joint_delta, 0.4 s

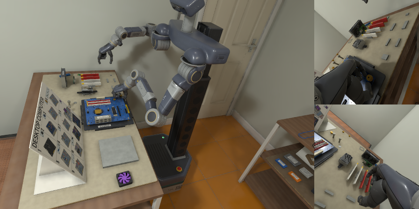R joints 91 89 -88 116 73 -59 30, 429 -351 182, 0 0 -100, 100 0 0, 40, tips 15 9 124, 15 84 125, 6 44 74, -10 40 66, -21 39 59. L joints 8 36 -79 103 8 -83 48, 374 -96 35, 1 0 -100, -87 49 0, 10, tips 18 -29 107, 18 -64 108, 6 -43 74, -10 -41 66, -22 -39 59. Torso joints 542. Base. Camera 599 972 797, -35 -73 -58, -93 34 14

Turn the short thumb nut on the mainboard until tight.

R504500500501502501497501t501500500i501500500m500500500r500500501l501500500 L466484496516472472529499t499499500i500501499m500500500r500500500l500500500 B501500500
